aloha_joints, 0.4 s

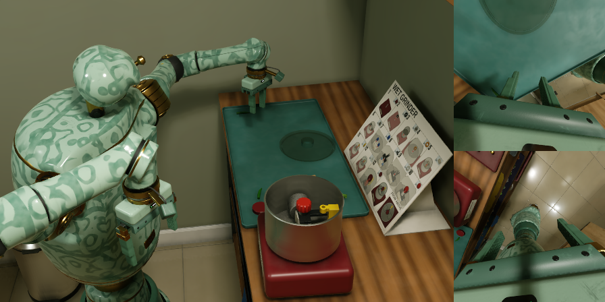R joints 162 55 -122 132 163 -105 116, 312 -228 327, 1 0 -100, -29 -96 -1, 110. L joints 127 112 -109 94 124 -124 4, 256 648 140, 0 -2 -100, -37 -93 2, 42. Torso joints 321. Base. Camera 767 -914 1091, -31 76 -57, 94 34 -6
[2.212, 1.958, -1.895, 1.642, 2.167, -2.157, 0.078, 0.38, 2.820, 0.959, -2.128, 2.303, 2.838, -1.826, 2.018, 1.00, 0.321, 0.000, 0.000, 0.000]

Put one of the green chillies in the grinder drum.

[2.269, 2.001, -1.915, 1.268, 2.009, -2.067, 0.048, 0.38, 2.819, 0.958, -2.128, 2.303, 2.838, -1.826, 2.018, 1.00, 0.321, 0.000, 0.000, 0.000]
